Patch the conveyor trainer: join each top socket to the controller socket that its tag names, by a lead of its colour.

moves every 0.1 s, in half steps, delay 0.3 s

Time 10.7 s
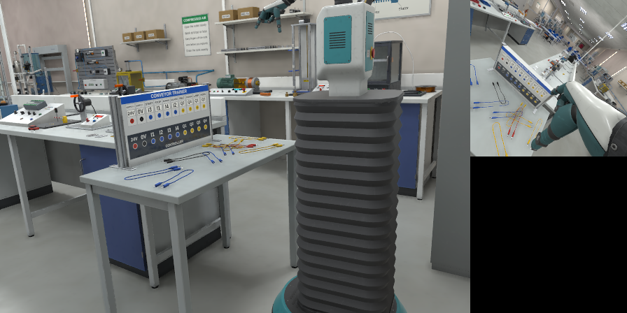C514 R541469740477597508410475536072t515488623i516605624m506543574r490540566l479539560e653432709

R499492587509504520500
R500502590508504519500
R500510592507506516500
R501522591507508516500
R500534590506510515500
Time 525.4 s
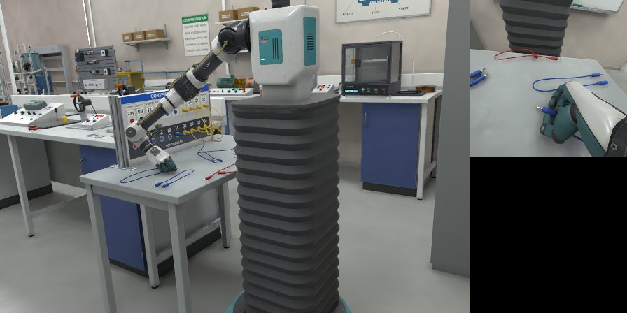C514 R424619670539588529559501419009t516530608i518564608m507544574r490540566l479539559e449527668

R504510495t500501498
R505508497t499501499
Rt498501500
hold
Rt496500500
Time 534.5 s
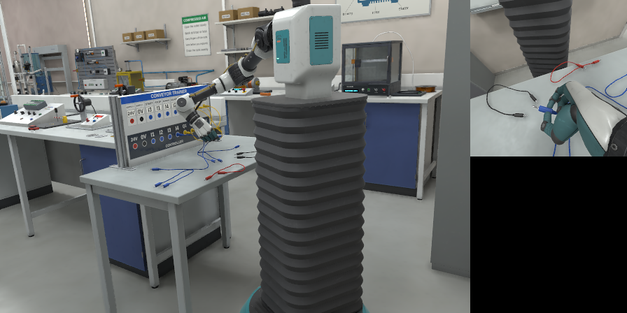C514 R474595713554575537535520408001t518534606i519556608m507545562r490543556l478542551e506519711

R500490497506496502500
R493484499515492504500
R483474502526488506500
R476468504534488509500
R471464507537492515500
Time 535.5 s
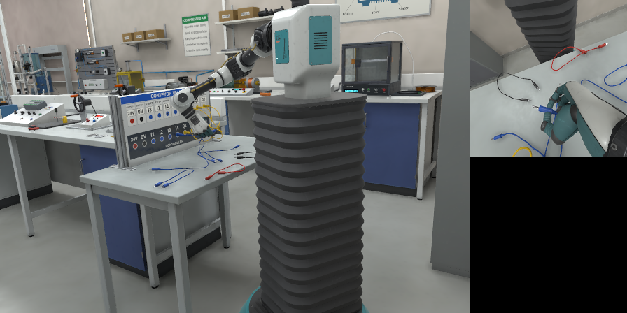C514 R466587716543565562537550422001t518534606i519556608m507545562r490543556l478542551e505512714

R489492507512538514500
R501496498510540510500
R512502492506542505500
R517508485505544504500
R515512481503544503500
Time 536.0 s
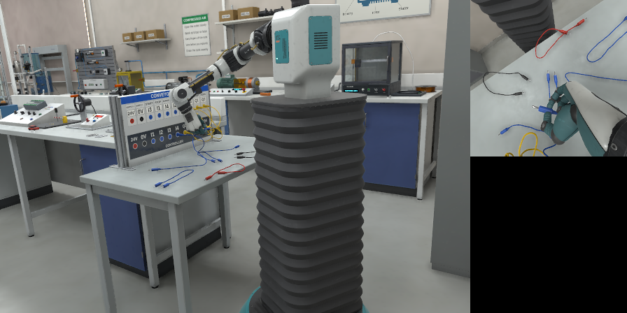C514 R460585719549562561509566425001t518534606i519556608m507545562r490543556l478542551e501502716

R514514480503544503500
R510514478500544503500
R508514481500544503500
R505512481500544503500
R502514481500542503500
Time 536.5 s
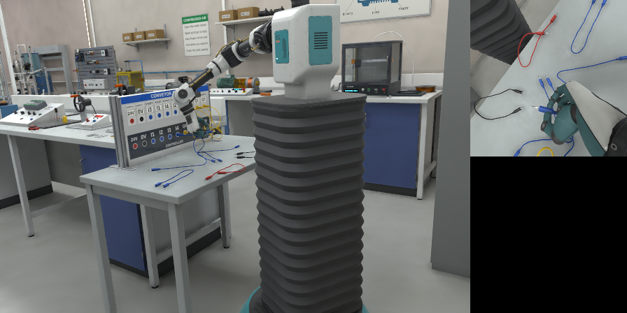C514 R464588715566562543482568429001t518534606i519556608m507545562r490543556l478542551e500497716

R498512483503542503500
R495512483503542503500
R491510485502544504500
R488510486502544504500
R484508487502544504500
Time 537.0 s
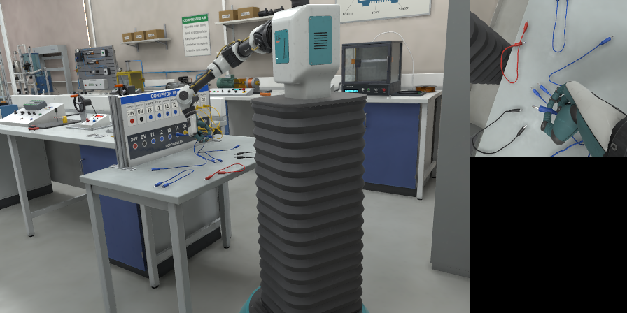C514 R464593710575563518457568441001t518534606i519556608m507545562r490543556l478542551e500497716

R482508488502542504500
R480506489502544504500
R478506490502544504500
R475504490503544503500
R473506491503542503500
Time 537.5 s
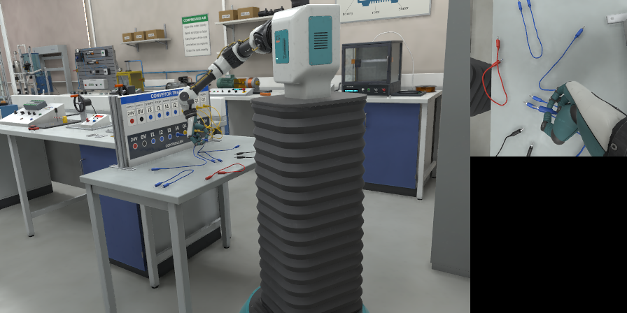C514 R460596706575565492437567461001t518534606i519556608m507545562r490543556l478542551e501498717

R472506493502542504500
R469504493503542505500
R468502495502544504500
R467502494502544504500
R467504494502544504500
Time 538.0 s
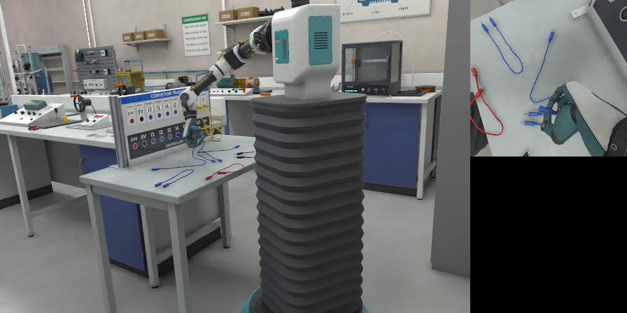C514 R453599704566567467426566487001t518534606i519556608m507545562r490543556l478542551e502499717

R467502494502544504500
R465502495500544503500
R465502495500544503500
R467502496500544503500
R468500495500542503500
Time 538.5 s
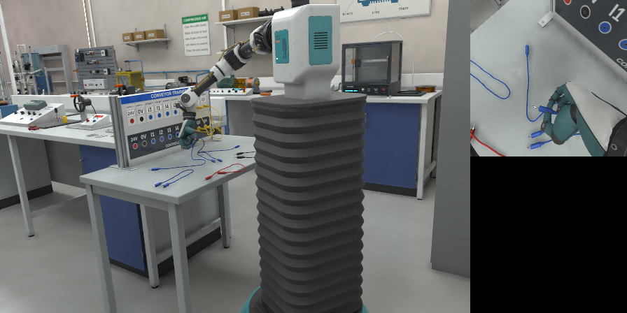C514 R444600702549570447425564515001t518534606i519556608m507545562r490543556l478542551e503500717

R470500496500542503500
R469500493499544502500
R472502493500544500500
R474500494500544500500
R474500494502544501500
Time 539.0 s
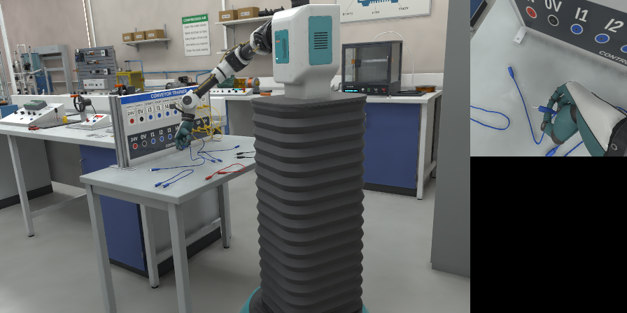C514 R435602701526570433433563540001t518534606i519556608m507545562r490543556l478542551e504502717

R475498496504544501500
R478498495506544502500
R480494499510544500500
R482492506514542501500
R484490513518540499500
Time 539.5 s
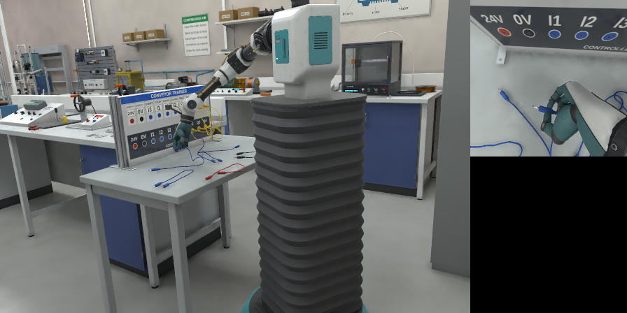C514 R427603700501571429451562562001t518534606i519556608m507545562r490543556l478542551e506504717

R488488521523538500500
R492484529527536501500
R496480533529532503500
R500476538530532504500
R503474538532530505500
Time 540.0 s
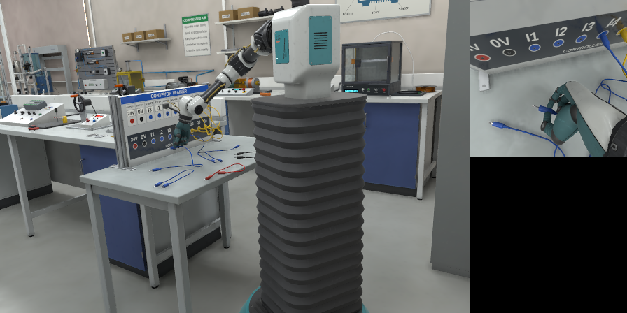C514 R422602704479580443475552582001t518534606i519556608m507545562r490543556l478542551e509507717

R505472538532530508500
R511470537532528508500t501506497
R517468537532528508500t502507497i501493497
R521466535534528509500t501506497i500495497
R525466530532528511500
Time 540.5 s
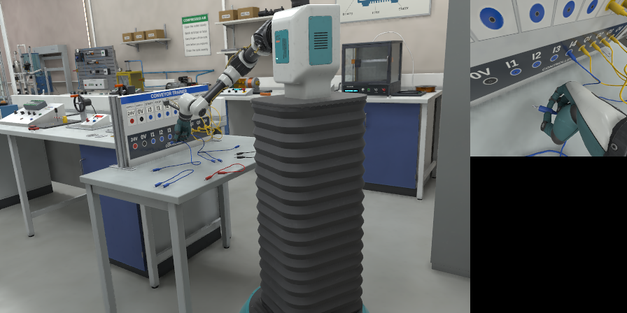C514 R422597714465589472496528596001t518534606i519556608m507545562r490543556l478542551e510507717

R530464527532528511500t501507497i501493496
R534464525531528512500t501508497i502492496
R538470523527530511500t501509496i502491495
R536478522522534510500t501511495i502490494
R523496526512538507500t501512494i502489493
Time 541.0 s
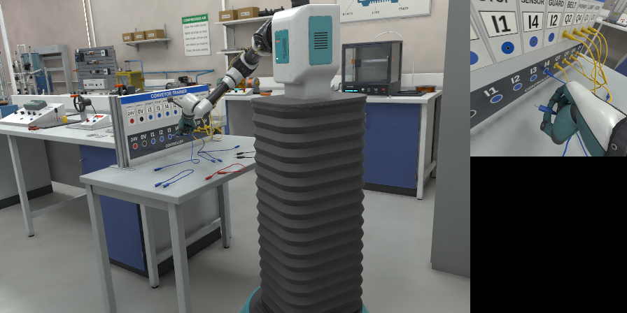C514 R427590723455589505517503599001t519535606i519556608m507545562r490543556l478542551e512509718

R506514528502540504500
R485534531489538494500t501510495i499490494
R472548531482532488500t500506497i498493496
R470546527480522484500t501505498i499495497
R478534521483514486500t501506498i501494497
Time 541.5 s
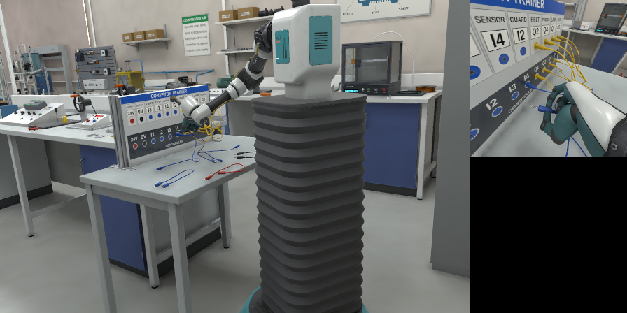C514 R432589731455585528545494589001t519535606i522556608m507545562r490543556l478542551e517523712

R489516514t501507497i502493496
R498504506t500506497i501494496
R503498500500500500500t500505498i501495497
hold
hold
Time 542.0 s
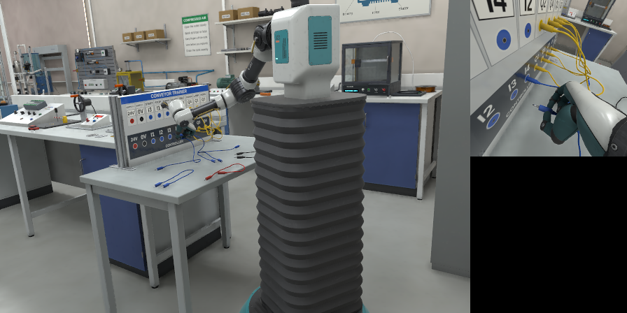C514 R427598736468592522557500582001t519535606i519556608m507545562r490543556l478542551e508536700

hold
R490492510503502505500
R481490521508502509500
R471490526
R470494522
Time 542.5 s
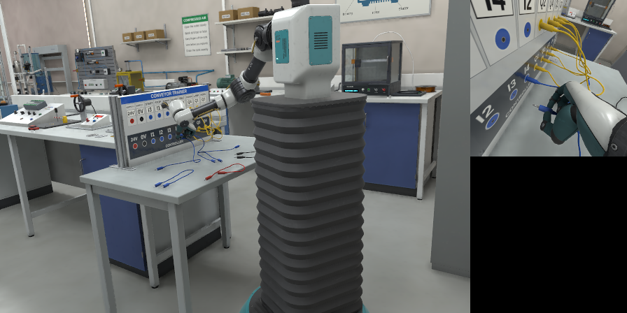C514 R427598736467592522557500582001t519535606i519556608m507545562r490543556l478542551e507536699

R472494519
R480496512
R489496507500500503500
hold
hold
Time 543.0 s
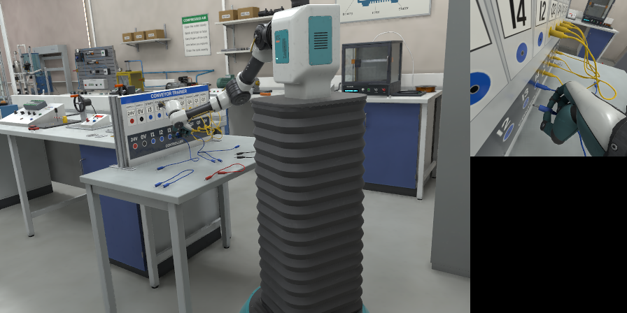C514 R420597742464590526558500582001t519535606i519556608m507545562r490543556l478542551e502538695

R501494498
hold
R498494499
R496496502
R492496504
R491496505
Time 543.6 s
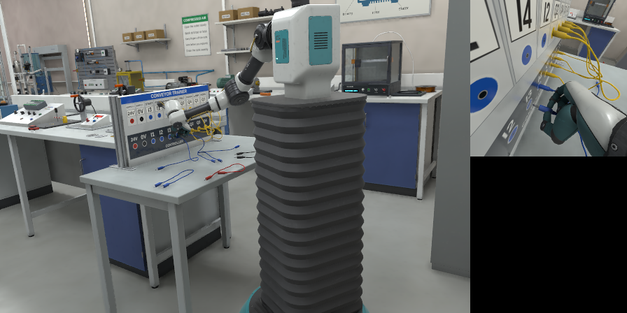C514 R419597743463589526558500582001t519535606i519556608m507545562r490543556l478542551e500538694

R493496502
R497496500
hold
hold
hold
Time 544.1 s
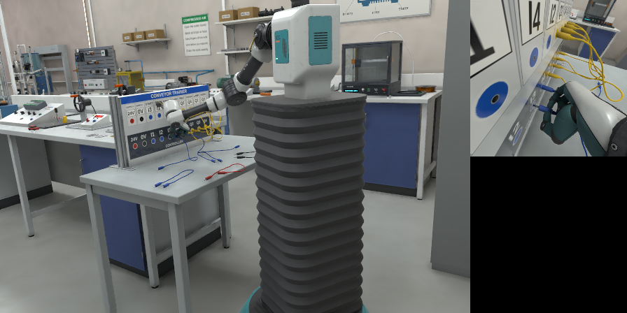C514 R417597744463589526558500582001t519535606i519556608m507545562r490543556l478542551e498538692

R503496500
R502496501
R499496502502500501500
R496496502503500503500
R496498502503500505500
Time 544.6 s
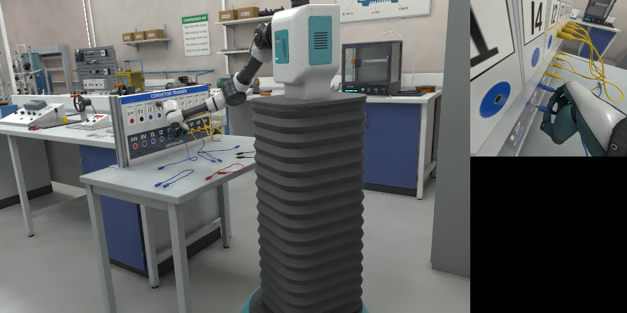C514 R417597744463589526558500582001t519535606i519556608m507545562r490543556l478542551e498538692

R495496503505500507500
R493496505505500507500t501506497i501494497
R492496504503500505500t501507496i501492496
R496496502503500503500t501509496i502491495
Rt501510495i502490494
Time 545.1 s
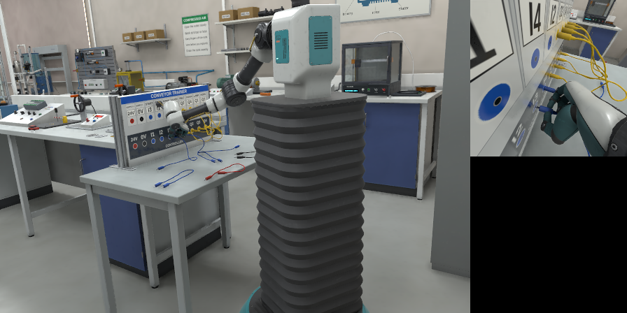C514 R416597745460588528558500582001t518535606i519556608m507545562r490543556l478542551e497539691

Rt502511495i502489494
Ri502489493
hold
R498496499t503518489i504483488m500499501r500500501
R497494500t504525483i506477482
R493494502t504526482i506476481
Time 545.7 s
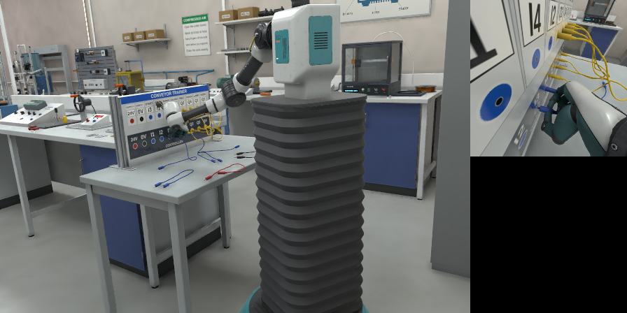C514 R415597746459586529558500582001t518535606i519556608m507545562r490543556l478542551e497539690

R489494504t504527482r500500499
R485492506i506475480
R484492507m500501499
R481490511
R481490511
